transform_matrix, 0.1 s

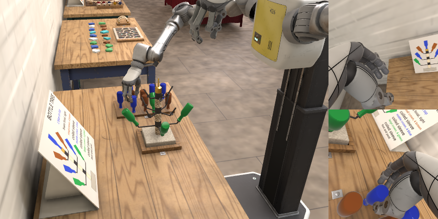R 646 -257 858, 0 0 -100, 71 71 0, 36, tips 14 24 134, 26 77 136, 7 76 136, -11 44 71. L 529 382 1345, 7 -16 -99, -91 -42 0, 39, tips 14 -23 134, 26 -78 136, 7 -78 136, -11 -43 71. Base. Camera 824 1168 1577, -20 -85 -48, -97 22 1
right matrix: -0.707 0.707 -0.003 0.646 0.707 0.707 -0.003 -0.257 0.000 -0.005 -1.000 0.858; gripper: 0.036; thumb: 0.014 0.024 0.134; index: 0.026 0.077 0.136; middle: 0.007 0.076 0.136; ring: -0.011 0.044 0.071
left matrix: 0.417 -0.906 0.072 0.529 -0.893 -0.423 -0.156 0.382 0.171 0.001 -0.985 1.345; gripper: 0.039; thumb: 0.014 -0.023 0.134; index: 0.026 -0.078 0.136; middle: 0.007 -0.078 0.136; ring: -0.011 -0.043 0.071
base: 0.000 0.000 0.000

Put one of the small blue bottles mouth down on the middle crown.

right matrix: -0.707 0.707 0.000 0.646 0.707 0.707 -0.004 -0.257 -0.003 -0.003 -1.000 0.850; gripper: 0.028; thumb: 0.015 0.028 0.134; index: 0.026 0.071 0.136; middle: 0.007 0.071 0.136; ring: -0.011 0.044 0.070
left matrix: 0.417 -0.906 0.073 0.529 -0.893 -0.423 -0.155 0.382 0.171 0.000 -0.985 1.345; ring: -0.011 -0.044 0.071
